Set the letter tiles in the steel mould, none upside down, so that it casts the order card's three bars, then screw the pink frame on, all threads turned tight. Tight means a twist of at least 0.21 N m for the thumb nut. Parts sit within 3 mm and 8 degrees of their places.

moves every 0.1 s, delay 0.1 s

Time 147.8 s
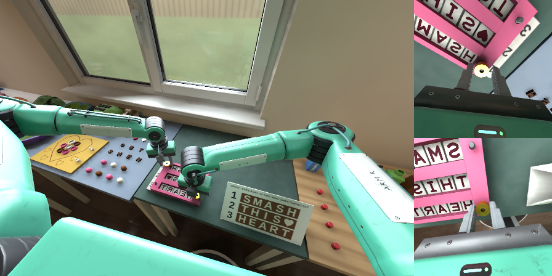C545 R488637307500600500593500463027e580570315 L451638345500600500403500476036e368551315

R501500499500561499500 L501499499500439499500
R501500499501561499500 L501499499500439499500e500502500
R501500499500561499500 L501499499500439500500
R501500499500561500500 L501499499499439500500e502500502
R501500499501561500500 L500499499499439499500
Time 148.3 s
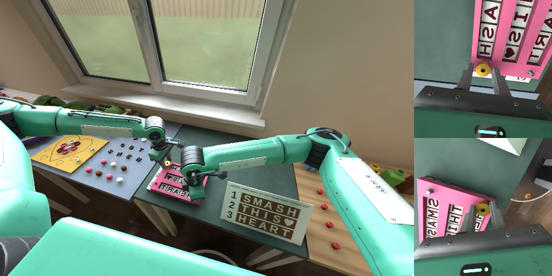C545 R488637307500600500510500401027e581574315 L451637345500600500476500403036e368551316

R501500499501561499500 L500499499500439499500
R501500499500561499500 L500499498500439500500e501501501
R501500499500561500500 L501499499500440500500
R501500499501561500500 L501499499500440500500
R501500499501561499500 L501499499500439499500e500503500
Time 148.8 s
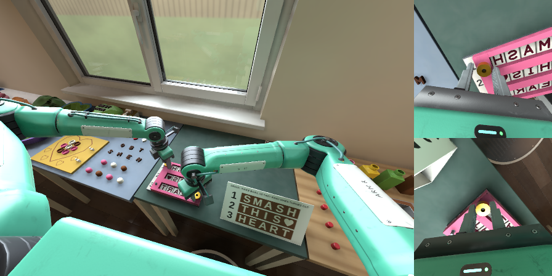C545 R488637307499600500416499445027e581581314 L451637345500600500575500434036e368552315

R501500499500561499500 L501499499500439499500
R501500499500561499500e498520495 L501498499500439499500e500501500
R501500499501561499500 L500499499499439499500
R501500499501561499500 L500499499500439499500e500500500
R501500498500561499500 L501499499500439500500
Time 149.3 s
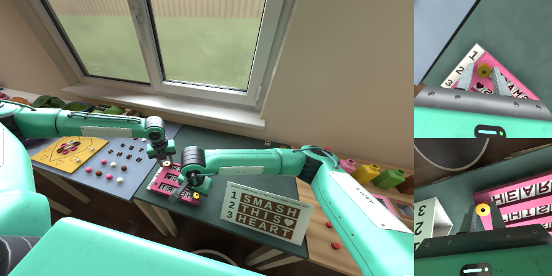C545 R488637307499600500413499549027e581590311 L451637345500600500593500536036e368553315

R501501498500557499500 L502499499500443500480
R501501498500536499500 L501499499500463500500
R501501498500514500500
L500499499500498500500
R501500498500500499510
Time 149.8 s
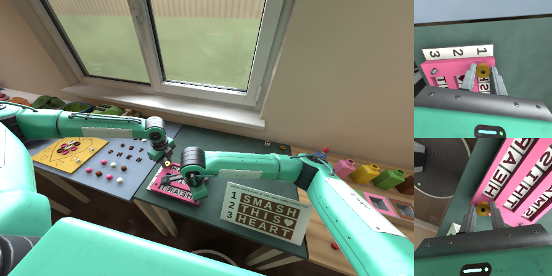C545 R487637307499600500461499592027e580596309 L451637345500600500552500585027e368554315

hold
R501500499
hold
R501499499500496501500 L500499499500504500500
R500499499499476501500 L500499499500524500500e501496501
R500499499499453500500 L500499498500546501500
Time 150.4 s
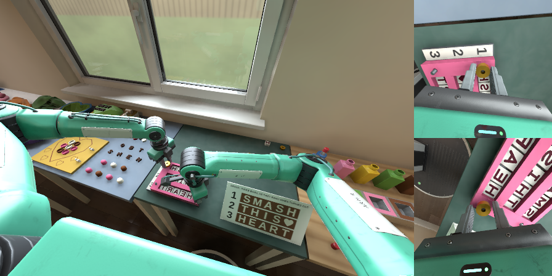C545 R488637307500600500459500591037e580596309 L451637345500600500554500584027e367554315

R500498499500442500500 L500499498501559501500
R500498499500440501500 L499499498501561501500e502498501
R500498499500439501500 L499499498500561501500
R501499499500439501500 L499499498500562501500
R500499499500439500500 L499499498500562501500e503498502
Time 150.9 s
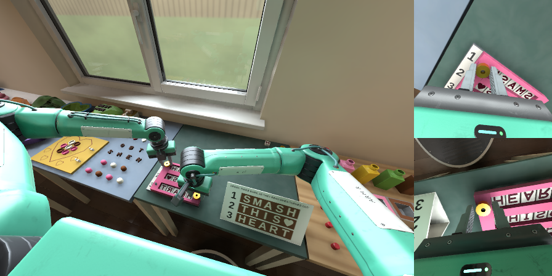C545 R487637307500600500402500518037e580588312 L451637345501600500600499505027e367553315

R500499499500439500500 L499499498500562502500
R500499498499439500500 L498499498501561502500
R501499499499439501500 L498500498501561502500e503498502
R500499499499439501500 L498500498500561502500
R500499499500439501500 L498500499500562502500e503497503
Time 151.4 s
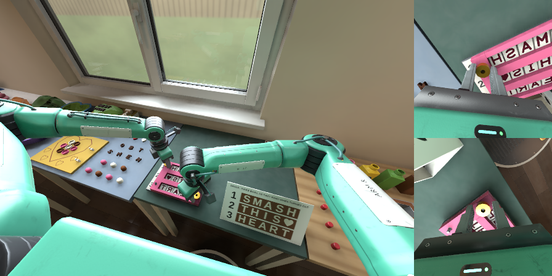C545 R487637307500600500438500421037e580579314 L451637345501600500551500414027e368552315

R500499499500439501500 L498500499501562501500
R501499499500439500500 L498500499501561501500e501496501
R500499499500440500500 L499500499501561501500
R500499500500439500500 L499500499501561502500
R500499499499439500500 L499500499501562501500e503498502
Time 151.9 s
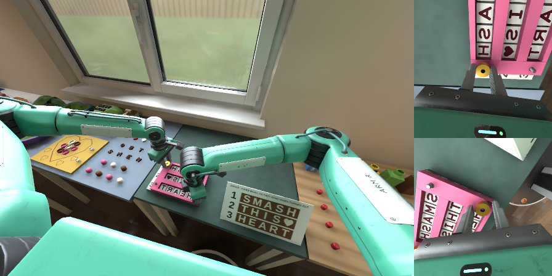C545 R487637307500600500541500409037e580573315 L451637345501600500447500415026e368551315

R501499499499439500500 L499500499501562501500
R501499499500439501500 L499500499501561501500
R501499499500439501500 L499500499501561501500e503498502
R500499499500440500500 L499500499501562501500
R500499499500440500500 L499500499501562502500
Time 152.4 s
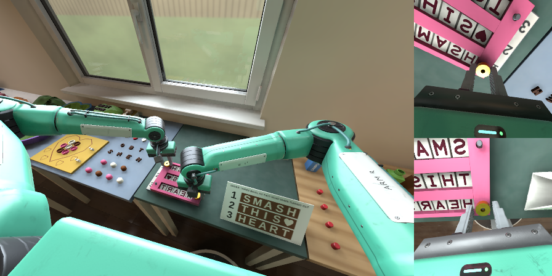C545 R488637307500600500600500495037e580568316 L451637345501600500400501507026e368550316

R500499499499439500500 L498500499501561502500e502498502
R501499499500443500500 L498500499500557502500
R501499499500463500500 L498500499500537501500
R500499499500485500500 L499500499500515501500
hold
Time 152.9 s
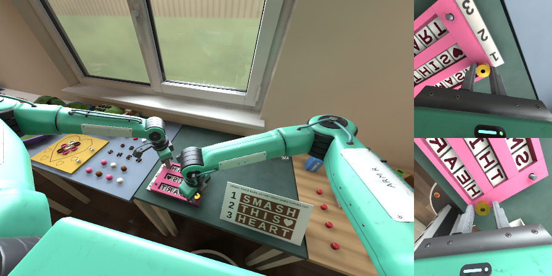C545 R488637307500600500561500579037e578565316 L451638345501600500449501586026e368550316

hold
R500500499500501500480 L499500499501501501510
hold
L499500499500500501500
L500499499
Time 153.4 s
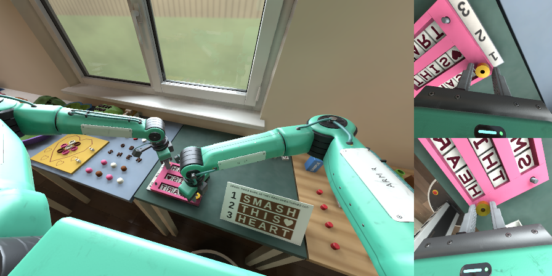C545 R488637307500600500560500580027e579565316 L451638345500600500452500588036e369550316

R501499499500504500500 L501498499500496500500
R501499499500524500500 L501498499500476500500
R501499499501546500500 L501499499500454500500e500500501
R501500499501558500500 L500499499500442500500
R501500499501561500500 L501499499500439499500e500500500
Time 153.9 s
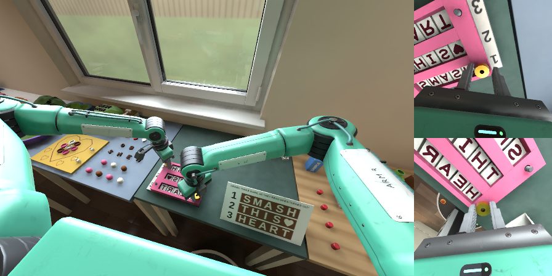C545 R488637307500600500583500556027e579566316 L451638345500600500426500567036e369550316

R501500499500561500500 L501499498500439499500
R501500499500561500500 L501499499500439500500
R501500499500561500500 L500499499500439500500e501501501
R500500499500561499500 L500499499500439499500
R500500499500561499500 L501498499500439499500
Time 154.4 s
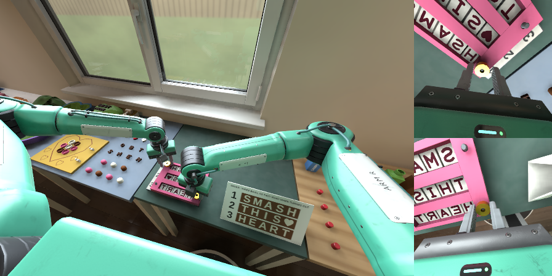C545 R488637307500600500588500453027e580570315 L451638345500600500406500465036e368550316

R500500499501561499500 L501499499499439500500e501500502
R501500499501561500500 L501499499499439500500
R501500499501561500500 L501499499500439500500
R501500499500561500500 L500500499500439499500e500502500
R500500499500561500500 L500499499500439499500
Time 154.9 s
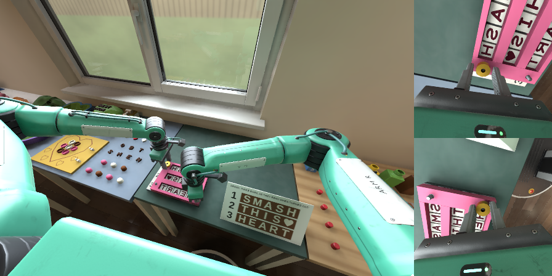C545 R488637307500600500499500400027e581576315 L451638345500600500487500401036e368552316

R500500499501561499500 L501498499500439500500
R501500499501561499500 L501499499500439500500e501504501
R501500499501561500500 L500499499500439499500
R501500499501561500500 L500499499500439499500e500501500
R501500499501561499500 L501499498499439499500
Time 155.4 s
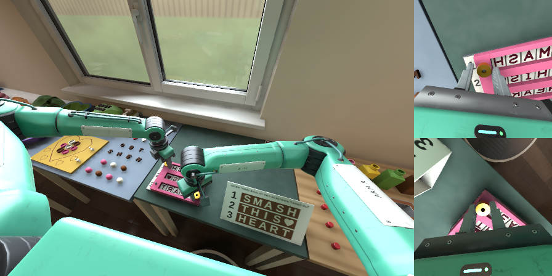C545 R488637307500600500411500455027e581582313 L451637345500600500582500443036e368552315

R501501499500561499500 L501499499500440499500
R501501499500561499500 L500499499500439500500e501502501
R501501499500561499500 L500499499500439500500
R501501499500561499500 L501499499500439499500e502502501
R501501498500557499500 L501499499500443499480
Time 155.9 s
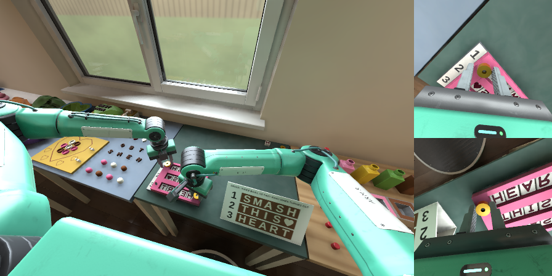C545 R488637307499600500419500558027e581591311 L451638345500600500588500547036e368554315

R501501498500537499500 L501499499500463499500
hold
L500499498500498500500
R502501498500500499510
hold
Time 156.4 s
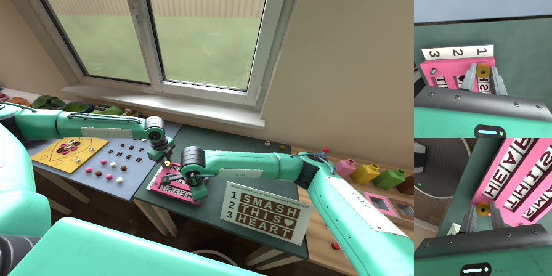C545 R487637307499600500461500592027e580595309 L451637345500600500551500586026e367554315

R501500499
hold
R500498499500496500500 L500499498500505501500
R500499498500476501500 L500499498500525501500e502497502
R500499499500453501500 L500499498500547501500
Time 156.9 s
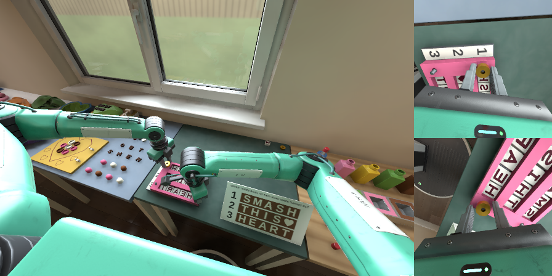C545 R488637307500600500459500591037e580595310 L451637345500600500553500585026e367554315

R501499499500442500500 L500499498500559501500e502497502
R500498499500440500500 L500499498500561501500
R500498498499439501500 L499499498500562501500e503498502
R501499499499439501500 L499499498500562501500
R501499499500439501500 L499499498500562501500e503498502
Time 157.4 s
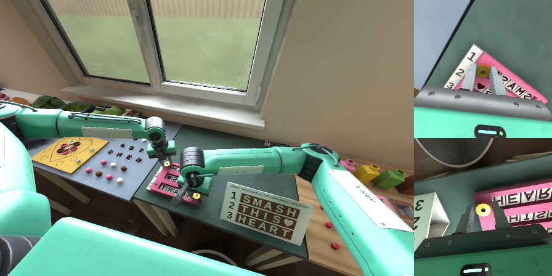C545 R487637307500600500402500519037e580587312 L451638345501600500600499506026e367554315

R500499499500439500500 L498499498501562502500
R500499499500439500500 L498499498501563502500e502495502
R500499499500439501500 L498500498501562502500
R500499499500439501500 L498500498500562502500
R500499499500439500500 L498500498500562502500e502499502
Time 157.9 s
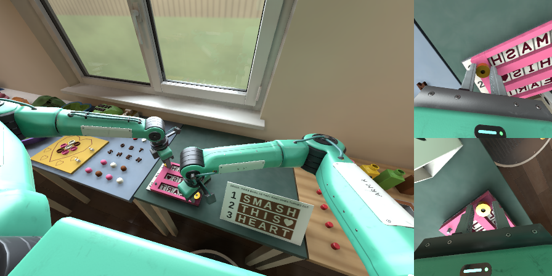C545 R487637307500600500438500421037e580579314 L451638345501600500552500414026e368552315

R500499499500439500500 L497500499501562502500
R500499499499439500500 L497500499501562502500e502495502
R500499499499439500500 L497500499501562502500
R500499499500439500500 L497500500501562501500
R500499499500440501500 L498500500501562501500e501497501
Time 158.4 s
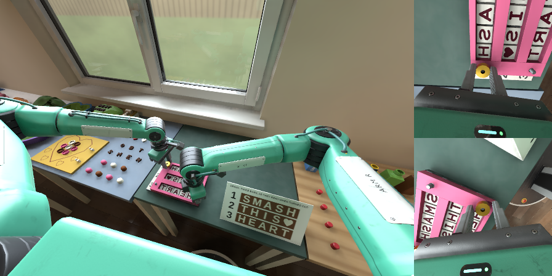C545 R487638307500600500541500409037e579573315 L451638345501600500448500415026e368552316

R501499500499440501500 L498500500501562501500
R501499500499439500500 L498500500502562502500
R501499500500439500500 L498500500502562501500e502498501
R500499499500439500500 L498500500501562501500
R500499499500439500500 L499500500501562501500
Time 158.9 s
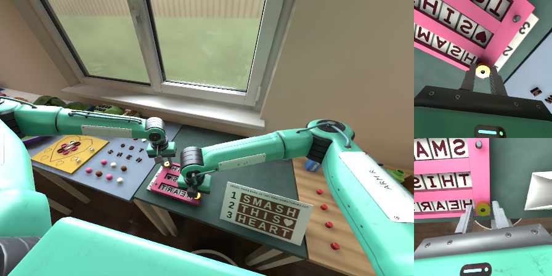C545 R488638307500600500600500494037e579568316 L451638345501600500400501507026e368550316

R500499499500439500500 L499500500501562501500e501498501
R501499499500443500500 L499500500501558502500
R501499499500463500500 L499500500501538502500
L499500500501516501500
hold
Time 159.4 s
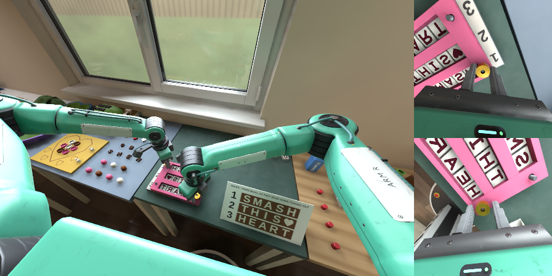C545 R488637307500600500562500579037e579564316 L451638345500600500448501585026e369549316

hold
R500500499500500500480 L500499500500501501510
hold
hold
L500499499501500500500
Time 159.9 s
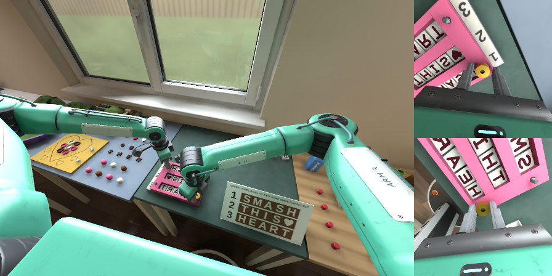C545 R488637307500600500560500580027e578564316 L451638345500600499451501587036e369549316

R501499499500504500500 L500499499501496500500
R501499499500524500500 L501499499500476500500
R501499499500546500500 L501499499500455500500e500500501
R501499499500558500500 L501499499500443499500
R501499499500561500500 L501498499500441499500e502500501
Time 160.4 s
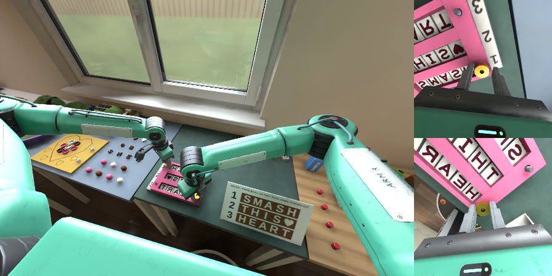C545 R488637307500600500582500557026e579565316 L451638345500600500426500567036e369550316

R501499499501561500500 L500499498500440500500
R501500499501561500500 L501499499500440500500
R501500499500561500500 L501499499500440499500e499502500
R501500499500561500500 L501499499500440499500
R500500499500561499500 L500499499499440500500e500500501
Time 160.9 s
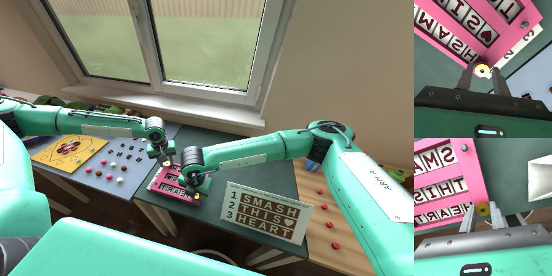C545 R488637307500600500588500453026e580569315 L451638345500600500406500467036e368551316

R500500499500561499500 L500500499499440500500
R500500499501561499500 L501499499500440500500
R500500499501561500500 L501499498500441499500e500502500
R500500499501561500500 L500499499500441499500
R500500499501561500500e502517497 L500499499500440500500e501500501
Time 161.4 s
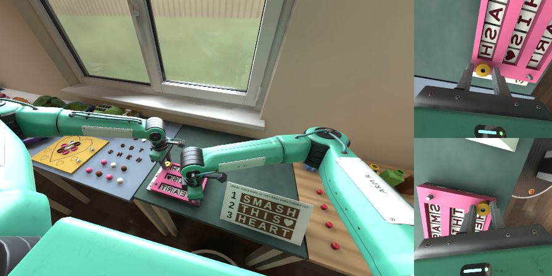C545 R488638307500600500499500400027e580575315 L451638345500600500483500401036e368552315

R501500499501561500500 L500499499500440500500
R501500499501561500500 L501499499500440499500
R501500499501561499500 L501499499500440499500e499501500
R501500499501561499500 L501499499499440499500
R501500499501560499500 L501498499499440500500
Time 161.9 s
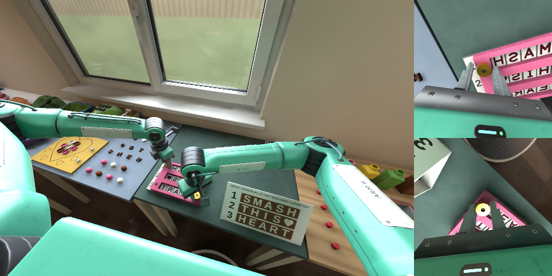C545 R488637307500600500411500455027e581583313 L451638345500600500579500438036e368553315

R501500499501560499500 L500499499499440500500e501502501
R501500499500561499500 L501499499500441500500
R501501499500561499500 L501499499500444499500
R501501499500561499500 L501499499500464499500
R501501499500557499500 L500499499500486500500
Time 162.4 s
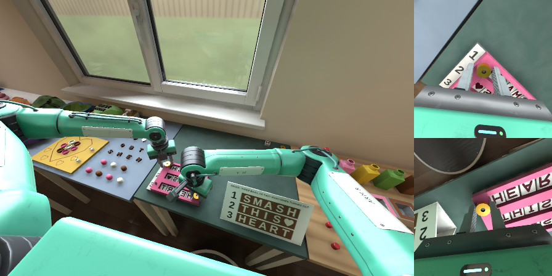C545 R488637307500600500418500558027e581591311 L451638345500600500593500538036e368554315

R501501498500537499500
hold
hold
R502501498500500500500
hold
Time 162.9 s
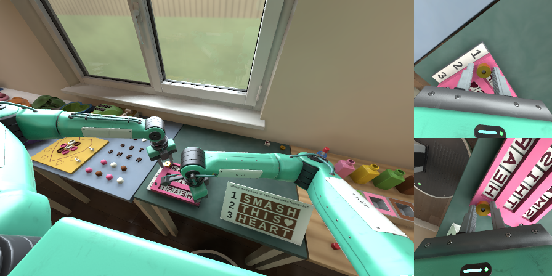C545 R488637307500600500460500592026e580596309 L451638345500600500587500549036e367554315

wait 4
L502499499
hold
hold
hold
R502501498500499499510 L501499498501500500480
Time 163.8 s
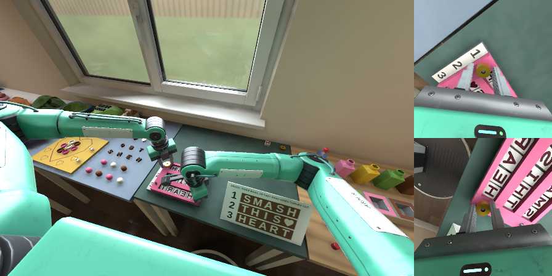C545 R488637307499600500461500592026e580596309 L451638345500600500587500549036e368554315

hold
R500499499 L500499499
Le501495501
R500499499500487500500 L500499499500512500500
R500499499500465501500 L500499499500535501500
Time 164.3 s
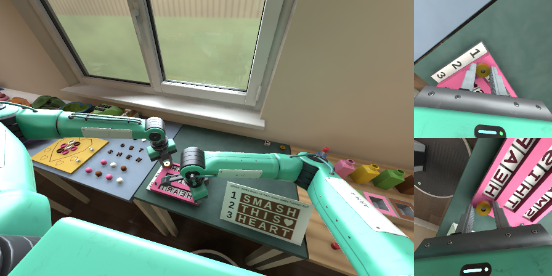C545 R488638307500600500460500592036e580595309 L451638345500600500587499549026e367554315

R500499499500447501500 L500499499500553501500
R501499499499441500500 L500499499500560501500e501499501
R501499499500440500500 L500499499500561501500
R500499499500440501500 L499499499501560501500e503495502
R500498499500440501500 L499499499501560501500
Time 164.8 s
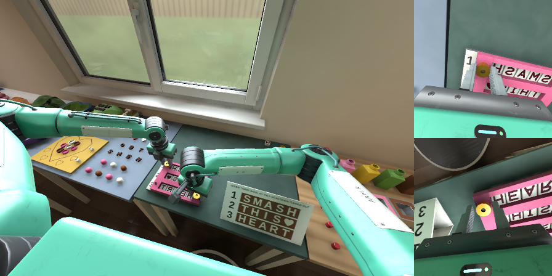C545 R488637307500600500405500530036e580588312 L451637345501600500594499465026e368553315

R501498499499441500500 L499499499501561502500
R500499499499441500500 L499499499501560502500
R500499499500440501500 L499499499501560501500e503496502
R500500498500440501500 L499499499501560501500
R501499499500440500500 L499499499501561501500
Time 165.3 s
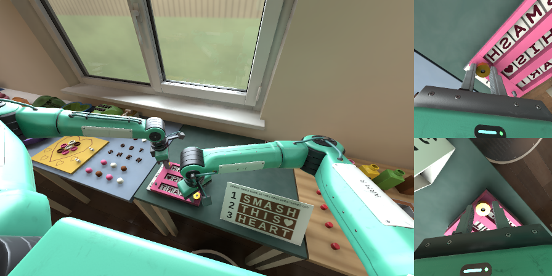C545 R487638307500600500428500431036e580580314 L451638345501600499514499401026e368552315

R500499500500440500500 L499499499501561501500e503498502
R500499499500440501500 L499499499501560501500
R501499499499441501500 L500499499502560501500
R501499499500441500500 L500499499502561501500e503498502
R500499499500440500500 L500499499501561501500
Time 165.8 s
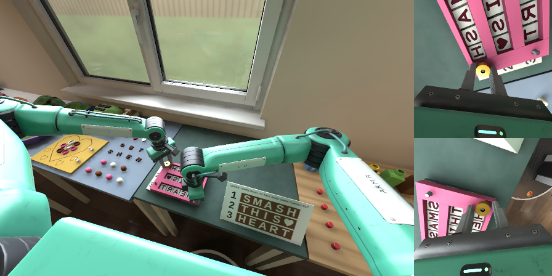C545 R488637307500600500526500404036e580574315 L451638345500600499419500441026e368551316

R500499498500440500500 L499499499501560501500
R501499499499440500500 L499499499501560501500e501497501
R501499499499440500500 L499499499501560501500
R500499500500440501500 L499499499500561501500
R500499499500441501500 L500499499500562501500e502498502
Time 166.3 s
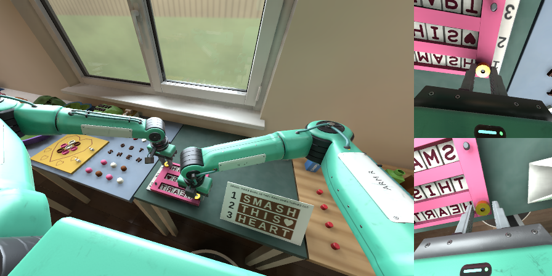C545 R488638307500600500597500477036e579569316 L451638345501600500409501542027e369550316

R501499499500453500500 L500499500501549501500
R501499499500476500500 L500499500501525501500
R501499499500493500500
hold
hold
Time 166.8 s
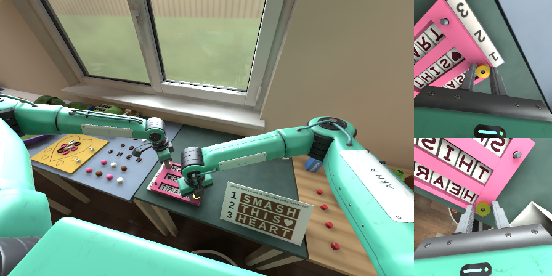C545 R488638307500600500592500540036e579566316 L451638345500600500454500589027e369550316

R500500499500501500480 L501499499500500500510
hold
R500499499500500500500
hold
R500499499500513500500 L500495499
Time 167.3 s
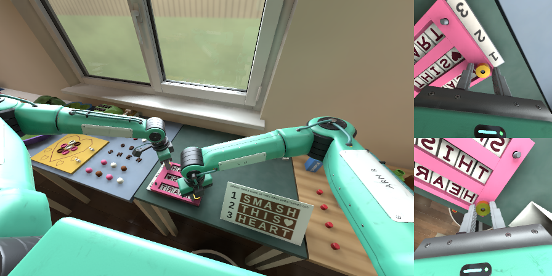C545 R488638307500600500592500540027e579566316 L451638345500600500454500589037e369550316

R501499499500536500500 L500487499
R501499499501553500500 L505481500500494500500
R501500499501560500500 L512478501500482500503e509489506
R501500499500561500500 L525481504500470500500e520487516
R501500499500561500500 L540487507500461500500e534489527
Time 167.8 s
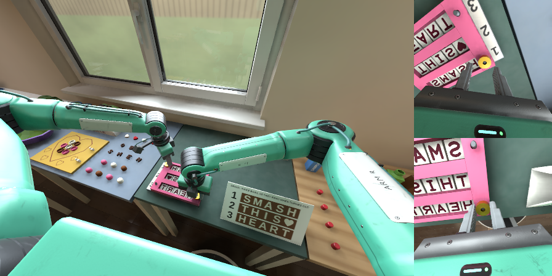C545 R488637307500600500594500466026e580568316 L454631346500600500440500580040e370547316

R501500499500560500500 L552493509500458500500e547492535
R501500499500560499500 L557498510500458500500e551495535
R501500499500561499500 L558501510500459499500e555497532
R501500499500561499500 L557503510500460499500
R501500499501561500500 L558503510500461499500
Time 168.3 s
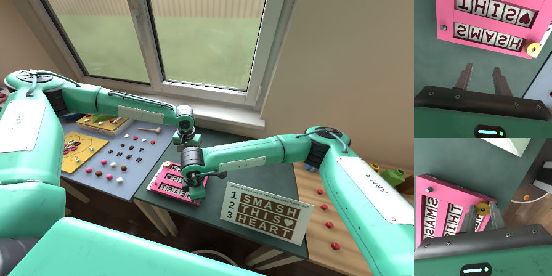C545 R488637307500600500514500401027e580574315 L481629351500600500402500519040e392542332

R501500499501560500500 L558505510500461499500e556503521
R501500499500560499500 L558505510500461500500e559504518
R501500499500561499500 L558506510500462500500e558505514
R501500499501561499500 L558506510500462499500e559509511
R501500499501561499500 L558506511501461499500e558509507
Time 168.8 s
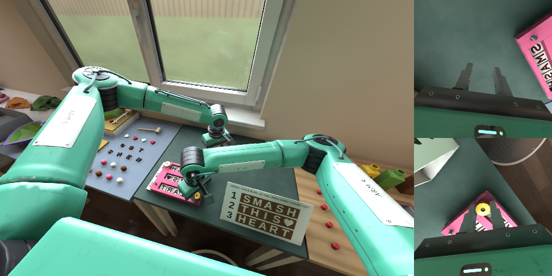C545 R487637307500600499419499442027e580580314 L510632357500600499412499452040e422544342

R501500498501560499500 L558507511501461500500e558510503
R501500498501560499500 L557508510500461500500e559513500
R501501498500561499500 L556507510500460499500e557515497
R501501498500561499500e500521494 L555507510500458499500e557514493
R501501498500561499500 L548506509501460500500
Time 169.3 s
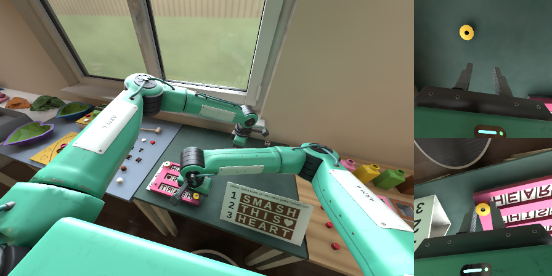C545 R487637307500600500410500544027e580587312 L540636363500600499465499406040e452549343

R501501499500561499500 L537505507501464500500
R501500498500549499500 L523502505501472499500
R501500498500526499500 L511501502500481499500
L504500500500489499500
hold
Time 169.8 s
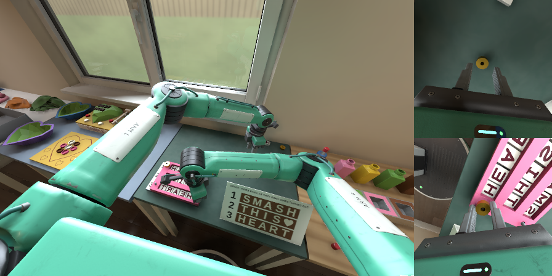C545 R487637307500600500466500594027e579595309 L554638366500600499516499401040e469553340

L500499500501499500500
hold
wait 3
L499499499
L498499499
hold
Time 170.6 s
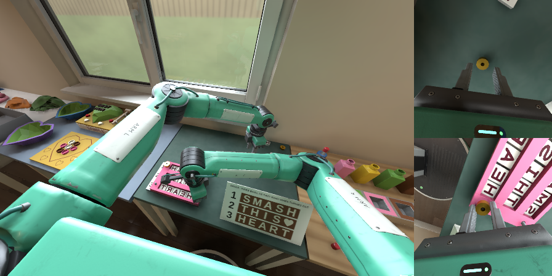C545 R487637307500600500466500594027e579596309 L554639366500600500518500402040e470553340

hold
hold
R500500498500499500510
hold
hold
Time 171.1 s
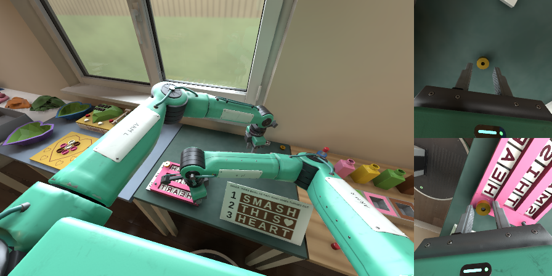C545 R487638307500600500466500594037e579596309 L554639366500600500518500402040e469553340

hold
R499495499 L500504499
R499487499 L500513499e505509499
R504478497500494500503 L500519499500499500500e506510498
R513472494500483501500e513481503 L500518499
R526469490499473501500e529466503 L500512499
